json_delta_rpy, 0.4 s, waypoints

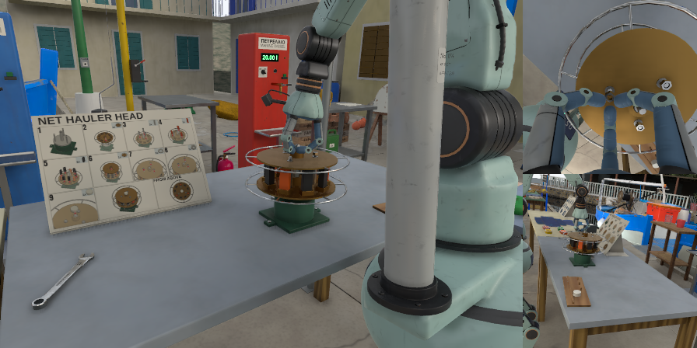R 343 18 196, 7 14 -99, 34 -93 -10, 11, tips 0 -15 132, 13 8 132, -9 5 130. Base. Camera -271 539 403, 78 -54 -31, -56 -83 2

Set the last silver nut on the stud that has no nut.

{"arm": {"position": {"x": 0.0, "y": 0.1, "z": -3.0}, "rotation": {"roll": 0.2, "pitch": -0.1, "yaw": 0.2}, "grip": 0.06, "thumb": {"thumb_x": 0.0, "thumb_y": 2.0, "thumb_z": -1.0}, "index": {"index_x": -1.3, "index_y": -3.4, "index_z": -1.3}, "middle": {"middle_x": -1.4, "middle_y": 0.5, "middle_z": 0.5}}}
